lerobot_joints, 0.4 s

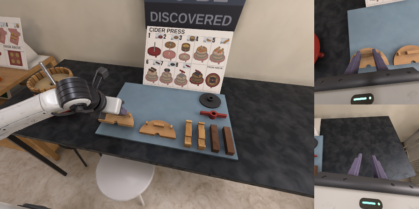R joints 90 98 -81 127 -116 70 51, 458 -473 199, 63 -20 -75, -30 -95 0, 34. L joints 40 57 -47 130 -139 87 58, 480 249 69, 54 1 -84, 1 -100 0, 42. Torso joints 262. Base. Head 12 46. Camera 149 17 492, 68 14 -72, 21 -98 0
{"right_j1.pos": 90.3, "right_j2.pos": 97.8, "right_j3.pos": -80.6, "right_j4.pos": 127.3, "right_j5.pos": -115.8, "right_j6.pos": 69.9, "right_j7.pos": 51.2, "right_grip.pos": 27, "left_j1.pos": 40.5, "left_j2.pos": 56.8, "left_j3.pos": -46.8, "left_j4.pos": 129.7, "left_j5.pos": -138.6, "left_j6.pos": 87.4, "left_j7.pos": 57.9, "left_grip.pos": 33, "t1.pos": 262.1, "forward.pos": 0.0, "left.pos": 0.0, "turn_left.pos": 0.0, "pan.pos": 12.0, "tilt.pos": 45.9}

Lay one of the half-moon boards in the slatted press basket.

{"right_j1.pos": 90.3, "right_j2.pos": 97.8, "right_j3.pos": -80.6, "right_j4.pos": 127.3, "right_j5.pos": -115.8, "right_j6.pos": 69.9, "right_j7.pos": 51.2, "right_grip.pos": 27, "left_j1.pos": 50.5, "left_j2.pos": 58.6, "left_j3.pos": -39.8, "left_j4.pos": 121.8, "left_j5.pos": -126.4, "left_j6.pos": 92.3, "left_j7.pos": 50.2, "left_grip.pos": 25, "t1.pos": 262.2, "forward.pos": 0.0, "left.pos": 0.0, "turn_left.pos": 0.0, "pan.pos": 11.8, "tilt.pos": 46.0}
